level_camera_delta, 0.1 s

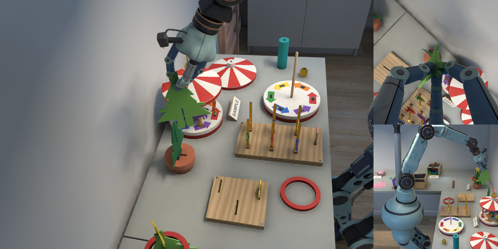R -80 490 625, -49 87 -4, -2 4 100, 0, tips 0 -9 145, 7 4 145, -6 5 144. Base. Camera 832, -9 71 70, 99 12 0

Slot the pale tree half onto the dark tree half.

R479500524500516500499t499514492i490489492m512490491
